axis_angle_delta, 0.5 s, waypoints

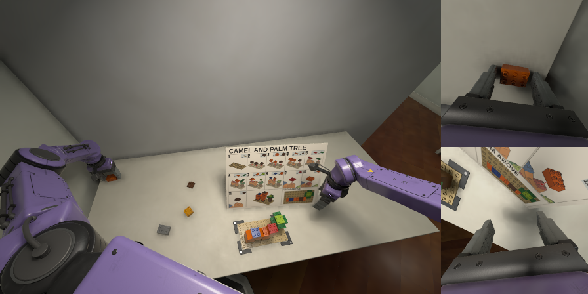R 540 -250 881, 0 0 -100, 97 -25 0, 80. L 344 712 780, 0 0 -100, -53 85 0, 65. Base. Camera 123 28 1537, 61 23 -76, 35 -93 0

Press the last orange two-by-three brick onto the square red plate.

right position: 0.0 0.0 0.0
left position: 0.1 -0.1 0.0; rotation: -0.44 0.35 -0.83 0.1; gripper: 2.5
base: 0.0 0.0 0.0
